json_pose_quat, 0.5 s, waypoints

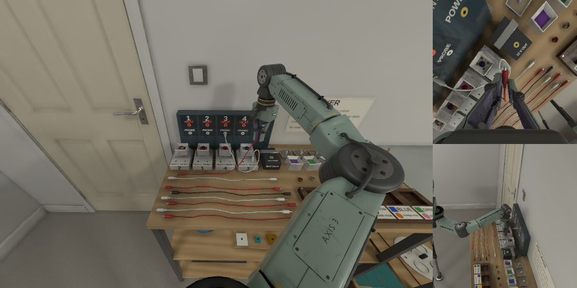R 788 -176 988, 2 -2 -100, -77 -64 0, 10. Base. Camera 243 2 1344, 81 1 -59, 2 -100 0
{"arm": {"position": [0.788, -0.176, 0.988], "rotation": [0.005, 0.905, -0.426, 0.014], "gripper": 0.010}, "base": [0.000, 0.000, 0.000]}

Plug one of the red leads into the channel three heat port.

{"arm": {"position": [0.836, -0.094, 1.010], "rotation": [-0.001, 0.990, -0.142, 0.026], "gripper": 0.000}}
